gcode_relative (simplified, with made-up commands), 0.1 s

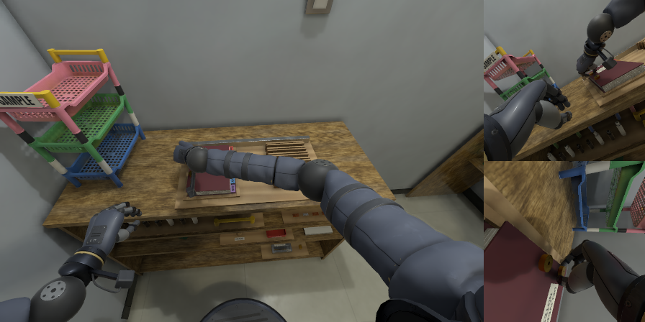R 659 108 58, 64 -26 -72, 38 93 1, 9, tips 13 29 124, 16 62 125, 7 44 66, -10 41 58, -22 40 53. L 406 248 102, 55 -14 -82, -83 4 -56, 8, tips 15 -35 124, 21 -58 126, 4 -58 125, -12 -59 122, -28 -61 109. Base. Head -8 48. Camera 128 -9 613, 66 -9 -75, -13 -99 0

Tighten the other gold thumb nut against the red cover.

T1 G91 G1 X0.0 Y0.0 Z0.0 A0.0 B0.0 C0.0 S0.0
